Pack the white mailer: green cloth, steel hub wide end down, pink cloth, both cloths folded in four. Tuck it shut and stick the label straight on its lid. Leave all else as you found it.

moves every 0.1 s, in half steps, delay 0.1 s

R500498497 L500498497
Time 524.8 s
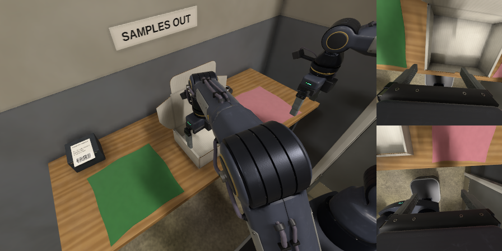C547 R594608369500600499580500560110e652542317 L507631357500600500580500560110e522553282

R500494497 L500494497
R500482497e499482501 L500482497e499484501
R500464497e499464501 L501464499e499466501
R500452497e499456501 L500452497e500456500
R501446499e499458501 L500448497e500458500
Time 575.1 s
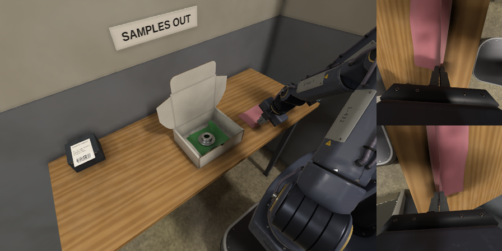C547 R624655425480592534453460579002e651528378 L576655396479592534547540422002e595542325

R513520477510500504515 L512522476509500505515
R509512484 L509512484
hold
hold
L499500499
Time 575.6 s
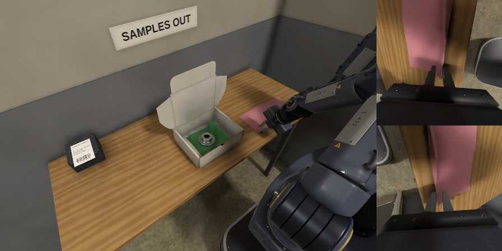C547 R627659421477589539454455577017e643530383 L578659392476589538546545424017e603546321

hold
hold
hold
R503478494 L503478491
R504460490500502500500 L504458487501498499500
R501452484497508500500 L498446479500490497500
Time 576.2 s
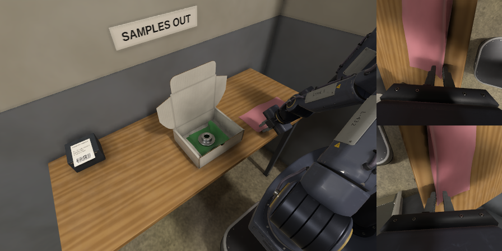C547 R627658421477589539454455577017e644529381 L578658392476589538546545423017e603545320

R492456488493516502508 L489446476500482494508
R483464492492528503500 L476448475498470490500
R474478495489538503515 L465456473497458486515
R466490498485546505500 L454464471495450485500
R463496501482552505520 L451468471497446483521e484484491
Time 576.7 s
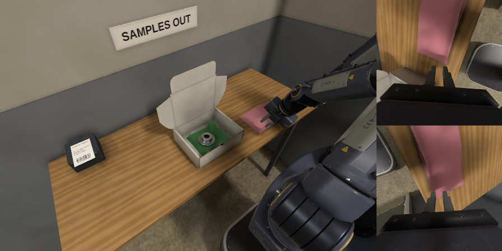C547 R623648418484592537476461589026e643522368 L573644385475592531568539438023e597535311

R462498500483554503500 L451470471497446483500e483486492
R460498499483554503507 L452470469495444482507e477484495
R460498499482552505500 L451470471495446482500e474484498
R462498500483552506507 L452470472497446483507
R460498499483552506500 L451468471497444483500
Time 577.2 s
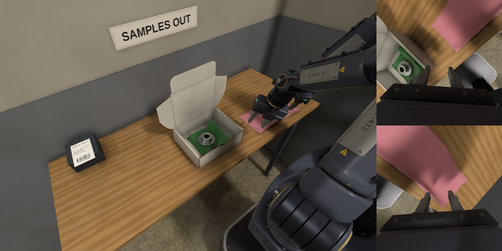C547 R614648419496596527519475595045e629522367 L562637378479596516594525475045e593532310

R460498499483552503506 L452470469497446483506
R457498499482554505500 L452468469497444483500
R459498497482552505507 L454470471495446482507
R462498497485550505500 L457470473497448483500e476492505
R463498499485546505503 L459472476495450485503
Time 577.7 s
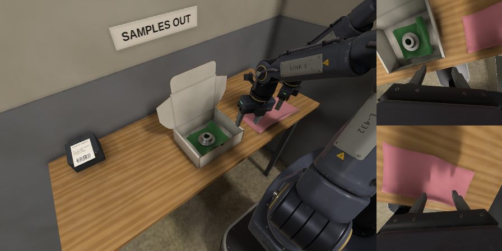C547 R603648419501599511564491576065e617525369 L549628371490599505596509525065e584527309

R467498500487540505500e466514507 L465474479497458486500
R474498498489532503500 L472480483497466489500
R484498496493518502500 L484488488498482496500
R496498499499506501500
L500500497500500500500
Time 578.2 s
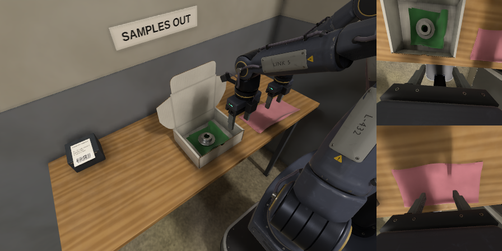C547 R595648419500600500585500552068e609528370 L540623366500600500583500556068e580526310

hold
R501502499
R501516499
R499532499500498500500
R499544499
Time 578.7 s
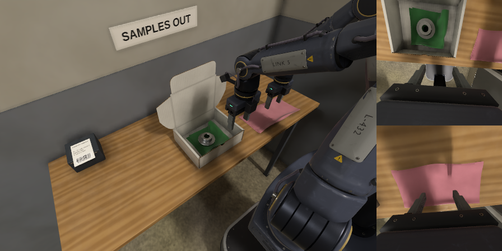C547 R595649419500600500586500552068e609529371 L540623366500600500582500557068e579526310

R500546500501498499500
R500542500
R499534499501498501500
R500524500
R501516499500500500495
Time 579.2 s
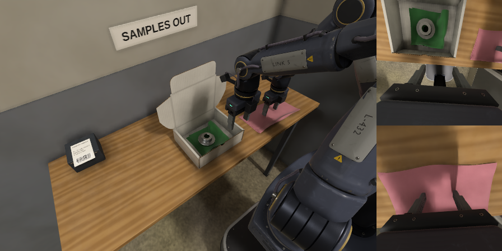C547 R595660419500600500585500553068e605535378 L540623366500600500583500556068e580526310

R499506499
R499504499
hold
R501504499500500500495 L501498499
hold
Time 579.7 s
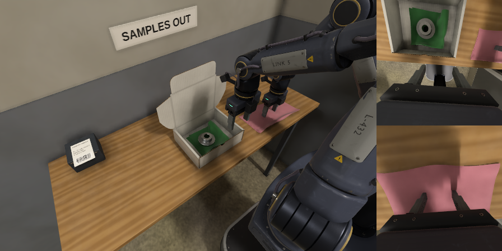C547 R595662419500600500585500553063e604536380 L540623366500600500583500556068e579526310

R501504499500500500495
hold
R501504499501500499495
hold
R501504499500500500495
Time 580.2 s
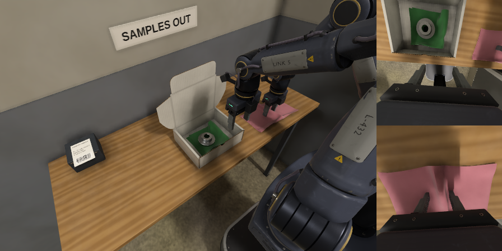C547 R595662419500600500585500553049e604536380 L541623366500600500583500556068e580526310

hold
R503504497500500500495
hold
R501504496500500500495
hold
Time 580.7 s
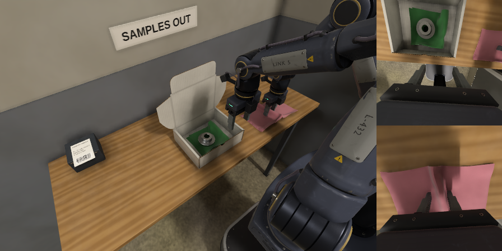C547 R595662419500600500585500553040e605536380 L540623366500600500583500556068e580526310

R501504496500500500495
hold
R501504496500500500495
hold
R503504497499500499495
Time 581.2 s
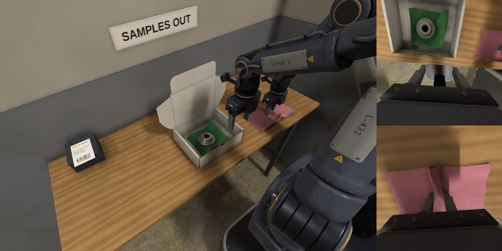C547 R595662419499600500585500553026e605536380 L540623366500600500583500556068e580526310

hold
R500504497500500500495
hold
R500504497500500500495
hold
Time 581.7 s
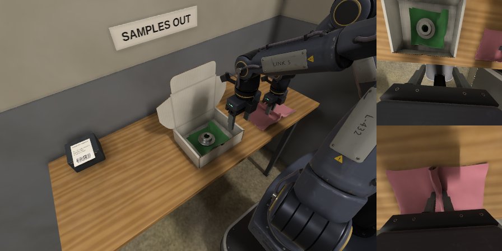C547 R595662419500600500584500554017e605536380 L541623366500600500583500556068e580526310

R500504497500500500496
hold
R501504496500500500497
hold
R500504497500500500497
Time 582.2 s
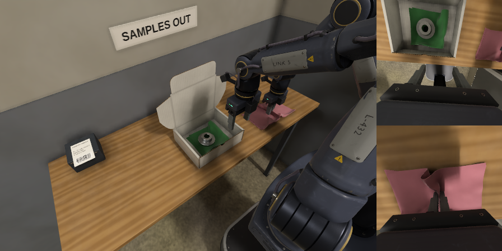C547 R595662419500600500584500554004e605536380 L541623366500600500583500556068e580526310

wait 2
R500504497500500500505
hold
R501490496
R500468494
R500444497
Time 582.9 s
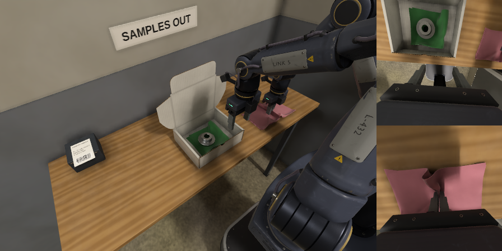C547 R595662419500600500584500554003e605536379 L540623366500600500583500556068e580526310

R500428497
R496420499
R493416499499502499500e519468450
R483414501
R472410501500498500500
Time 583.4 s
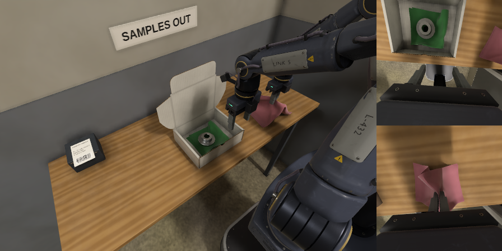C547 R594643419500600500585500553003e611527368 L541623366500600500583500556068e580526310

R460410501
R452408502501498499500
R448414503500496497500
R448414503
R453424503500496500500
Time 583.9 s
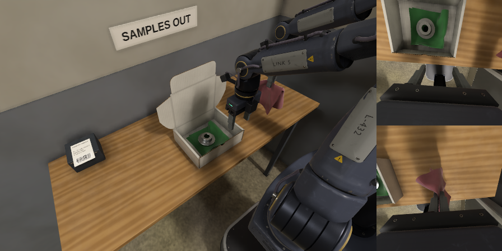C547 R584619420500600500584499555003e615522359 L541623366500600500583500556068e580526310

R462438503
R476462499
R489482498
R499496499
hold
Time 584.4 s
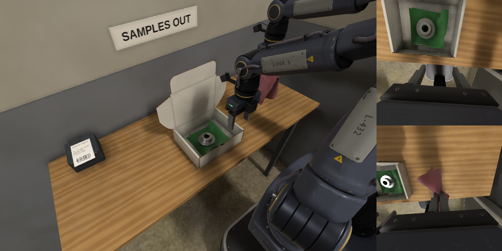C547 R575606421500600500583499556003e614522357 L540623366500600500583500556068e580526310

hold
hold
hold
R503500497
Re493502499
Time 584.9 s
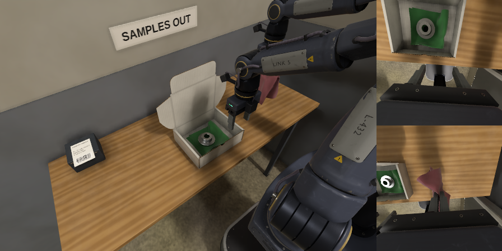C547 R575606421500600500583500556003e614522357 L540623366500600500583500556068e580526310

hold
hold
hold
hold
hold
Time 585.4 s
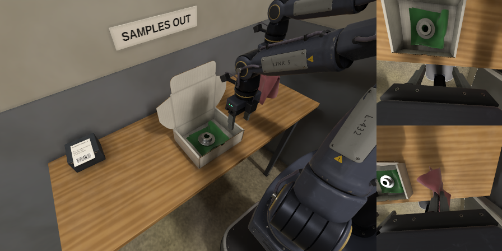C547 R575606421500600500583500556003e614522357 L540623366500600500583500556068e580526310

hold
hold
hold
B498504500
B494515500
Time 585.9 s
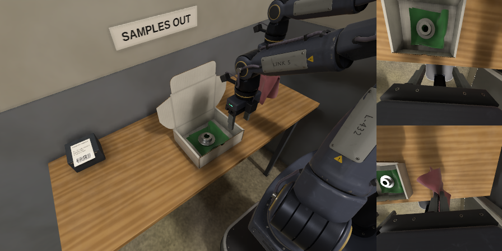C547 R575606421500600500583500556003e614522357 L540623366500600500583500556068e580526310

B488528500
B483539500
B479549500
B477554500
B476555501
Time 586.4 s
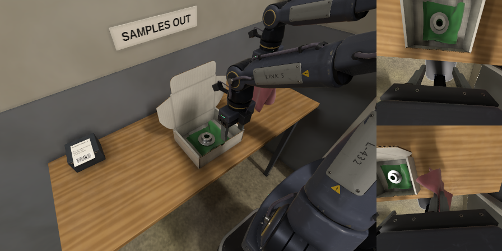C547 R564606403500600500583500556003e601522336 L529623348500600500583500556068e567526289

B477553501
B480548500
B483540500
B488527500
B493515500
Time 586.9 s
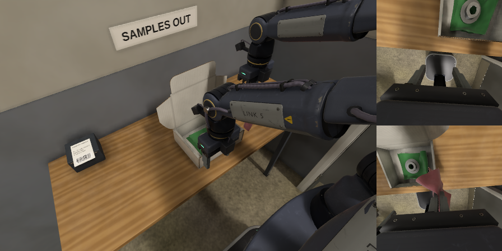C547 R550606381501600500583499556003e589522318 L515623326500600501582499557068e555526270

R506500503499500501500
hold
hold
hold
hold
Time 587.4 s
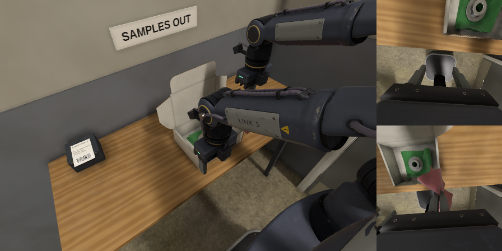C547 R548606378500600500583500556003e587522314 L513623324500600500582500557068e553526267

hold
hold
hold
hold
hold
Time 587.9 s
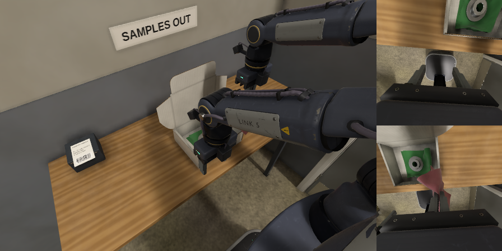C547 R548606378500600500583500557003e587522314 L513623323500600500582500557068e553526267

hold
hold
hold
hold
hold
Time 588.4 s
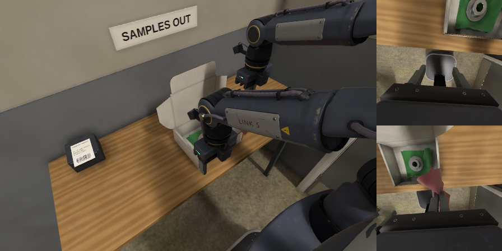C547 R548606378500600500583500557003e587522314 L513623323500600500582500557068e553526267

R479500511 L485498505507512498500
R455500521 L469496512513526498495
R435502532 L454496517520536496500
R429504535 L448494520523542496491
R432514532 L444492522524546495500
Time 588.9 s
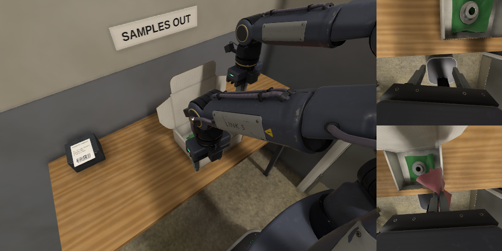C547 R540606383501600500582500557003e579526318 L508622326502600509591494542068e544523266

R443528529 L441490525527550495487
R463544520 L440492523527550495500e409496492
R478556509 L441490522527550495497e415502497
R487562502503498500500 L444490522528550496500
R491564495504498498500 L444490522528550496496
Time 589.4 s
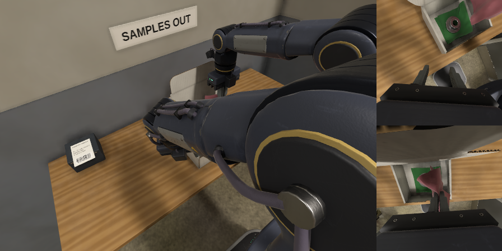C547 R527616389500600500583500556003e567535326 L492621332516595528599485496052e520521263

R487562488504500496500 L444492522525548496500
R480558484507500493500e456528489 L443490520527550495497
R472554480508500488500 L444490519527550495500
R468550476508500488500 L444490519527550495496
R468544476508500488500 L448492517525548496500
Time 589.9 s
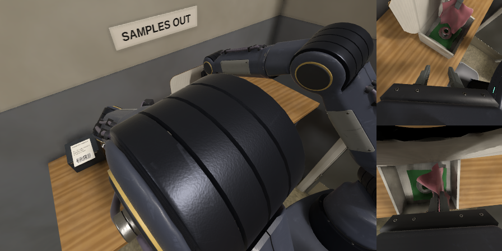C547 R522632386506600504582492557003e558542324 L476618338535585538585488449045e500526266

R469542477510500490500 L450492516525546496500e442548536
R471538478509500487500 L458492513523538496500
R474534478509500487500 L468494511517530497500
R474532478508500488500 L483496506510518498500
R475530480508500488500
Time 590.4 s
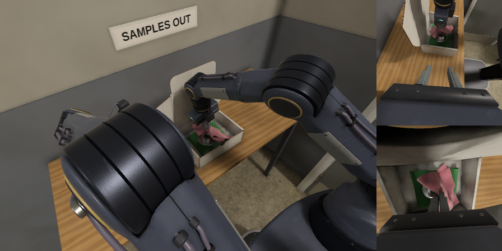C547 R513644380518598513580478555003e546551318 L463616342553576538559499419041e485538273

R475530480508500488500
R475528483507500490500
R481522485505500491500
R485518489505500494521
R493510493
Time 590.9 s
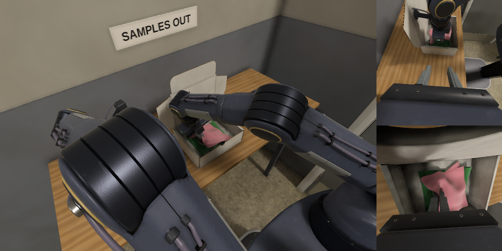C547 R506652376528594519578467554003e538561313 L462616343554575538557500418041e484538274

R500502497501500499500
hold
hold
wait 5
R503498500 L504498501
hold
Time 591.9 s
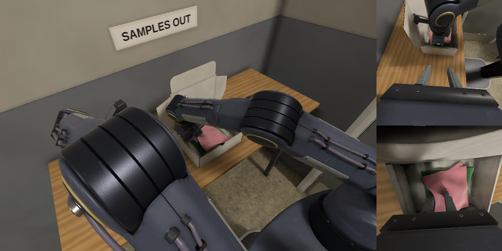C547 R505653375529593520577464553024e537563312 L463616343554575538557500418041e484538274

L504498501
hold
hold
R500478497499500501500 L502498513
R497458494499500504500 L501498525
R498446493493500510500 L501498534
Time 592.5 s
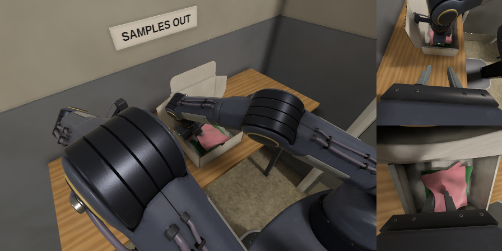C547 R505650375529594520577465553024e538562312 L463616345554575537557500418041e484539274

R505442491488500516500 L499498540
R515444495483498525500 L499498545
R523450499480494530500e560432526 L499498548
R534458510480484530500e568438533 L500498547
R545462520483474528503 L497500547
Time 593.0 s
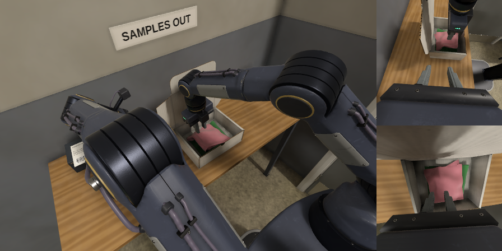C547 R507636374509599507580489559024e549547315 L462616356554575537556500417041e483545281

R558466532491462522500 L499500545
R564470540496450516505 L499498543
R565470544499444513500 L500498535
R568470547502442513500 L500500530
R571472547503442511500 L501498517
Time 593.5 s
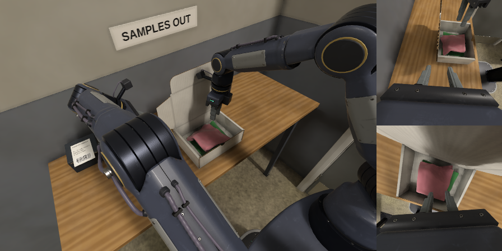C547 R523628384490599499548506587029e569535327 L460616368554575537557500417041e481554289

R570472546503442511505
R571472547503442511500
R571470547502440513500
R568470547502440513500e548508536
R568472547503442511504
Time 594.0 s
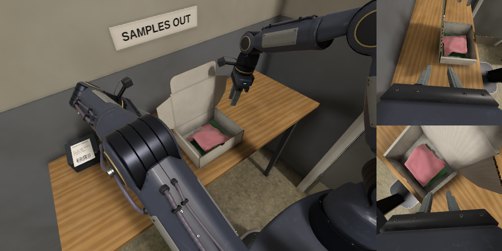C547 R541620397480598493495506600034e588532337 L460616369554575537557500418041e480556290

R565472547503444511500
R561474549503444511500
R536478550502454510500
R508484556502466507500
R475490562502480504500
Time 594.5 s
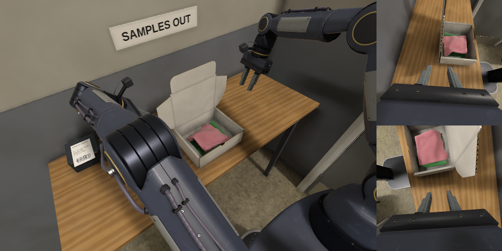C547 R555614411475596485450501586038e598537348 L461616369554575538557500418041e480556290

R453494563501490501500
R445498553
R452498543
R471498525501500501500
hold
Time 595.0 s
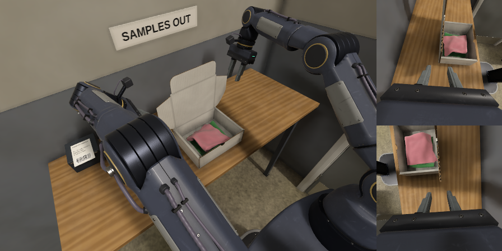C547 R543613426476596483443500582038e587557362 L460616369554575538557500418041e481556290

R500498497
hold
R500498497500500500500
hold
L500500497
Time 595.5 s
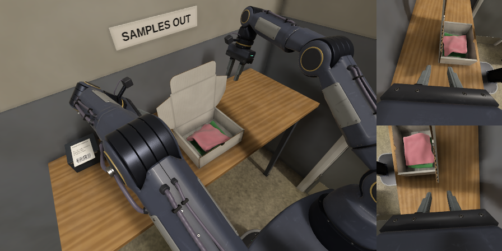C547 R543613426475595483443500582038e586559363 L460616369554575537557500418041e481556290

L498500496
hold
hold
hold
R491498489 L511498502
R481500479500500500491 L523498510500500500488
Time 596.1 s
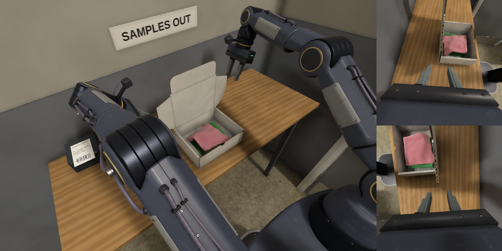C547 R543613426475595483443500582038e586559363 L460617369554575537557500418041e480556290

R474498475 L529498516
R471498476500500500484 L532500519499500501481
R471498476 L532500519
R477500478 L527498515500500500500
R487498488 L516498506
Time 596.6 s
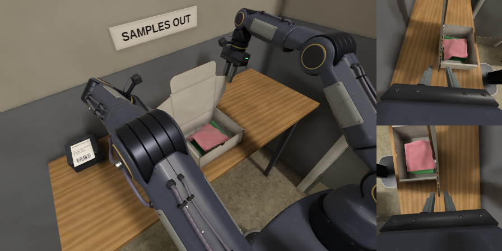C547 R536613421476595483443500582022e584556360 L467617374554576537557500418027e484555292

R496498493
hold
R500498497500500500478 L501498499500500500478
hold
hold
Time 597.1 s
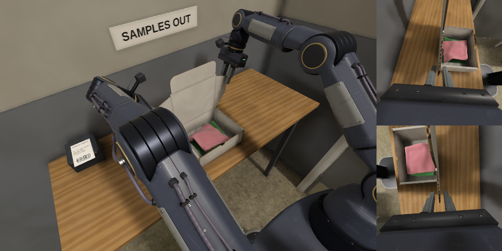C547 R534613420476595483443500582022e583555359 L469617375554575537557500418008e485555293

L501498496
hold
hold
hold
hold
hold
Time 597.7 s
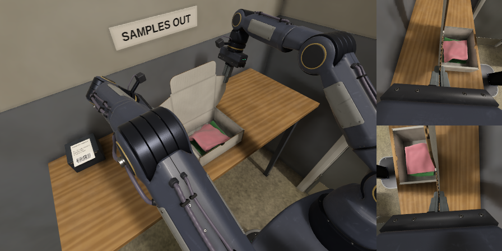C547 R534613420476595483443500582002e583555359 L469617375554576537557500418002e485555293

hold
R501498496
R500498494
hold
L501498496
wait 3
R504498493500510500500 L505496494499490499500e513488498
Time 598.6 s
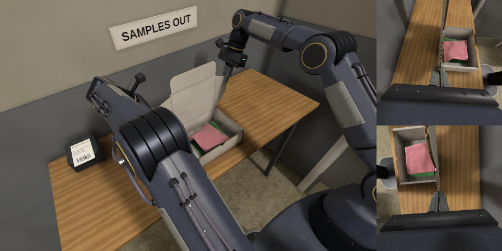C547 R534613420475595483443500582002e583555359 L469617375554576537557500418002e485554292

R505498488500522500500 L508496491499478499500
R508498483500534500500 L512496487500468500500
R509498478500542500500 L515496484500458500500
R508498477500546500500e506454462 L518496484499454499500
R506498479500548500500 L519496485499452499500
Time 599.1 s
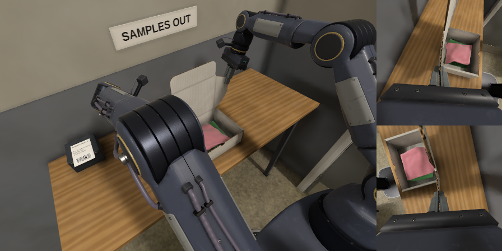C547 R535613416472595490468500595002e587543351 L471617372542575551577500436002e493540284

R503498479501548499500 L521496489500452500500
R502498477501548499500 L522496491500452500500e549462474
R501498476500548500500 L522496491500452500500e552466480
R499498477500548500500 L522496494499454499500e550472484
R496498477501548499500 L523496496500454500500e553478490
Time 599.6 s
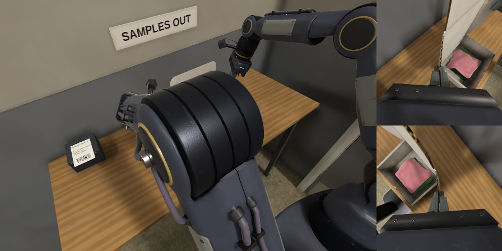C547 R536613411470595502507500600002e588536342 L476617370519575563596500472002e503531277

R495498476500548500500 L524496498500452500500e564482496
R494498478500546500500 L523496499499454499500e574490506
R492498479500546500500 L524498501499454499500e587498518
R488498481501548501500 L523498502500454500500e604508526
R488498481501548501500 L524498503500452500500
